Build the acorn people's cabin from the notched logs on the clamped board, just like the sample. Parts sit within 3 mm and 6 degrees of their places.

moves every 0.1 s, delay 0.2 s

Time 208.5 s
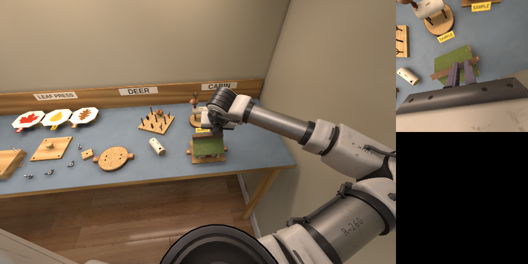C547 R517621364502590543600500495012e588568284

hold
hold
hold
hold
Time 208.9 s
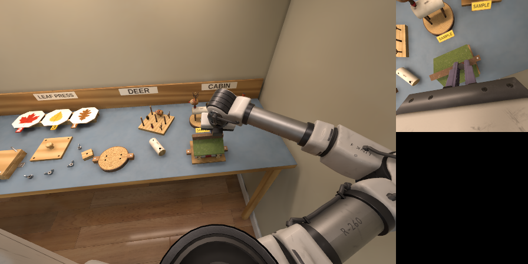C547 R517621364502590543600500495013e588568284

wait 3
R500495500
R500487499
R500474499
R500464497500500500528e498486498
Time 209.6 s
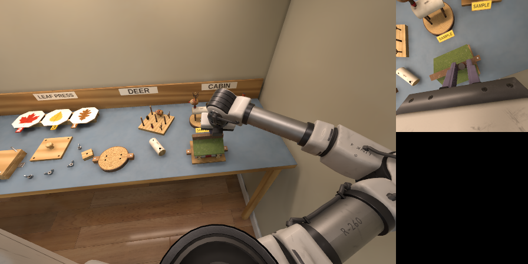C547 R517620364502590543600500495022e588567284

R499457489
R498456480
R496462468499500500500
R495472459
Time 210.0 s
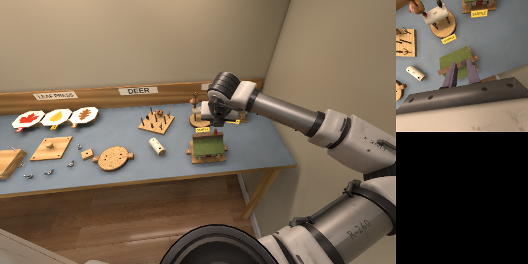C547 R517605360502590543600500495023e588560281

R496483458
R497491463
R497497473
R498500483
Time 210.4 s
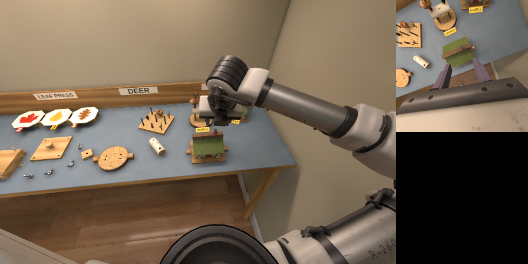C547 R515594345503590543600500495050e590555272

R499501493
R500501498
hold
hold
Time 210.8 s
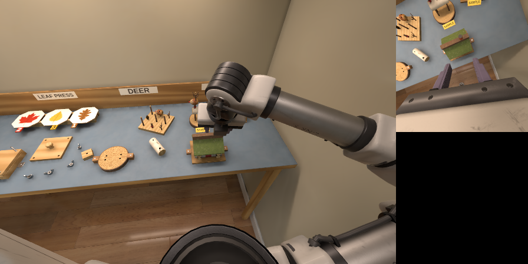C547 R515593339503591542600500495050e591555269

hold
hold
hold
hold
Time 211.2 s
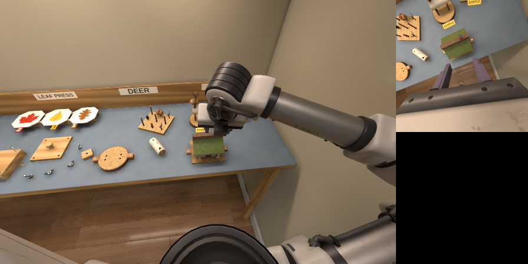C547 R515594339503591542600500495050e591555269

hold
hold
hold
hold
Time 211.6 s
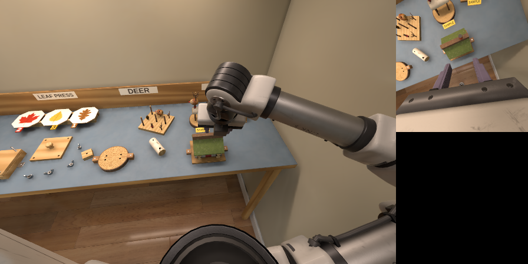C547 R515594339503591542600500495050e591555269

done
